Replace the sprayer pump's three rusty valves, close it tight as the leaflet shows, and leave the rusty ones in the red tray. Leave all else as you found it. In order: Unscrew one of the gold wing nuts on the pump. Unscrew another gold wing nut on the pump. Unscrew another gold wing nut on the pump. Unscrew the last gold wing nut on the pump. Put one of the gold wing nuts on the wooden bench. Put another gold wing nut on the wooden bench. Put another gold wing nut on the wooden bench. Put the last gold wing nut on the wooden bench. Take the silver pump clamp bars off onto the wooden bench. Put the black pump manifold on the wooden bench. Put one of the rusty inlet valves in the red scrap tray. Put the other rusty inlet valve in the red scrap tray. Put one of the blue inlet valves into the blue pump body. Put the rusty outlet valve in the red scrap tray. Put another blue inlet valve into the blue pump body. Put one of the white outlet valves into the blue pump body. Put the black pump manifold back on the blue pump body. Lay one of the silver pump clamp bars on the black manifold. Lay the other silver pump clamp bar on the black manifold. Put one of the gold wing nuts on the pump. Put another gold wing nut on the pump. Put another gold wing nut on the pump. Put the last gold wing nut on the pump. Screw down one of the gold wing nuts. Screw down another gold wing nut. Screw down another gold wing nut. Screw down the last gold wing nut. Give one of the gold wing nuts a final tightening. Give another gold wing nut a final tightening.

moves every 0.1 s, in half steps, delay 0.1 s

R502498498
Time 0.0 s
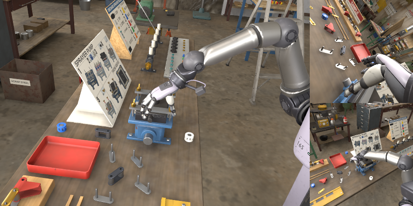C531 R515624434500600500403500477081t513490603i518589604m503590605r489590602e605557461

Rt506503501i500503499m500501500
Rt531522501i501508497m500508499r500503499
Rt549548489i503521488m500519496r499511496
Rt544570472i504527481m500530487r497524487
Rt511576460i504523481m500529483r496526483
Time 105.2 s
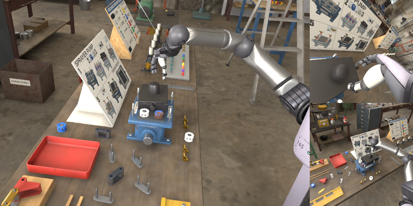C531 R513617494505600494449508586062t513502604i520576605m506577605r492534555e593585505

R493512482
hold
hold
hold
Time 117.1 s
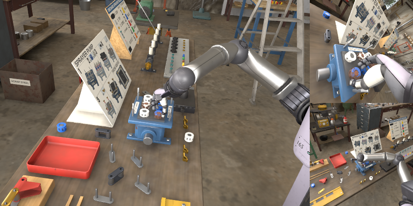C531 R516637459500600500451500587042t513512605i520566605m505566605r492534555e583586490

R502506500500502500500t500505500i500495500m500495500
Rt500504500i500495500m500495500
Rt500504500i500495500m500495500
Rt500499500i500495500m500501500
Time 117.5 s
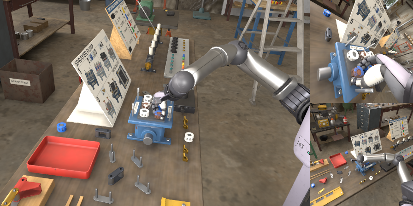C531 R516640459500600500451500587030t513517605i520560605m505560605r492534555e583587490

Rt500505499i500498499m500498499
Rt501512497i499496498m500495498r500500498
Rt501517496i499494498m500493498
Rt501512498i499494499m500495499r500500498
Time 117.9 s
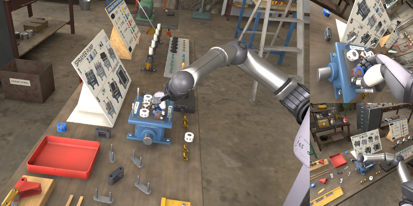C531 R516640459500600500452500587028t513518604i520559605m505559605r492534554e583587490

Rm500494498r500500498
Rt501512498i499493499r500500498
R502498498r500500498
Rt501513497r500500498
R502492498m500493498r500500498
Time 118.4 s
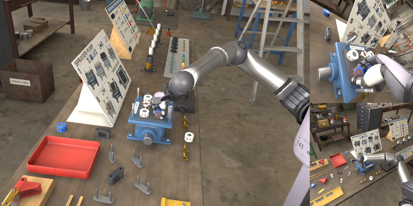C531 R516640459500600500452500587028t513519605i520558605m505559605r492534551e583587490

R502464498t501514496i499493498r500500498
R502432498r500500498
R502404498r500501498e512472493
R504398498t501515496
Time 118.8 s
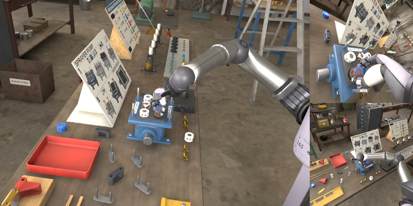C531 R516634459500600500452500587027t513519604i520558605m505559605r492534549e583585490

R504420498i499492498
hold
Rt501516496m500492498r499501499
hold
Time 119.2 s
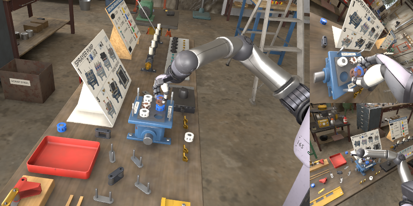C531 R516623459500600500452500587027t513519604i520558605m505559605r492535548e585581488

hold
hold
B502502500
B507507500
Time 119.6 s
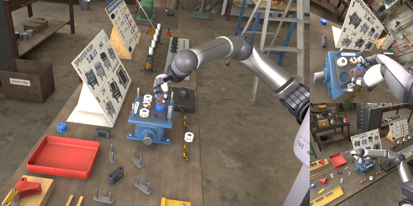C531 R516622459500600500452500587027t513519604i520558605m505559605r491536547e585581488

B516514500
B524522500
B532529500
B538535501
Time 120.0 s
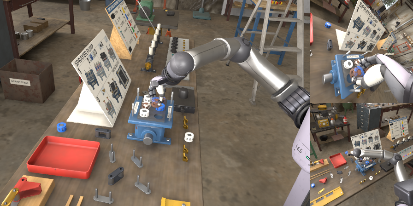C531 R511622451500600500452500587027t513519604i520558605m505559605r491536547e581581481

B544539501
B547543500
B550545500
R500498498 B550546501
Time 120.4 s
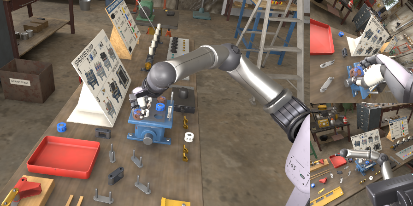C531 R496622430500600500451500587027t513519604i520558605m505559605r491536547e567581462

B550545501
B548543500
B544540500
B539536500
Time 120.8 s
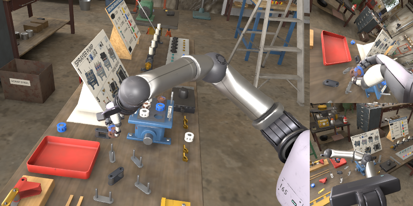C531 R479622406500600500451500587027t513519604i520558605m505559605r491536547e551581438

B533531500
B527524500
B519516501
B510509501
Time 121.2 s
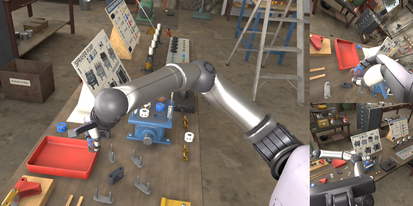C531 R469622391500600501451500587027t513519604i520558605m505559605r491536547e540581422

hold
hold
hold
hold
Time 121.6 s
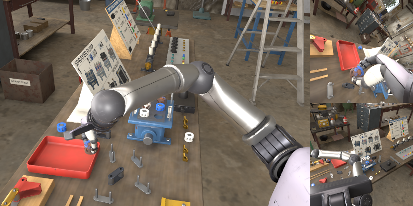C531 R469622390500600500451500587027t513519604i520558605m505559605r491536547e538581419

Rt502516496m500492497
hold
hold
R479498531500494500500
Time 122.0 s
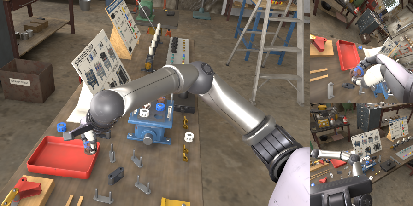C531 R468622389500600500451500587027t513519604i520558605m505559605r491536547e537581419

R451498564500490500500
R430498591500486500500
R421498602500484500500
R421498604500482502500e489528514
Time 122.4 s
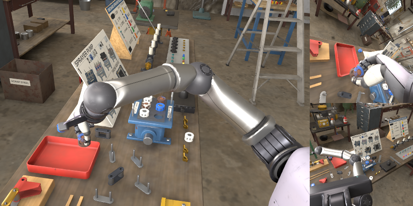C531 R461622399501600500447500585027t513519604i520558605m506559605r491536547e537583421

R421500604500482502500e484534507
R430514595500484502500
R438528581502486502500
R455554560502490502500
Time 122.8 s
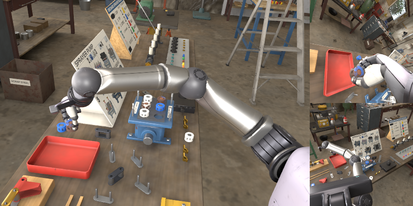C531 R449623415501600499439501579027t513519604i520558605m506559605r491536547e535587422

R470574539
R485596521
R494608510
R500614504e495544520
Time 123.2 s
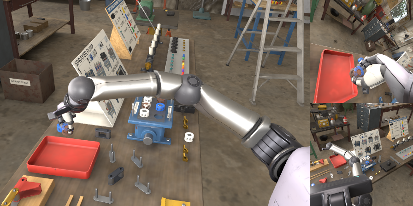C531 R444635421500600500437500577027t513519604i520558605m506559605r491536547e533593422

R502606500e493542516
R504580498
R502550498
hold
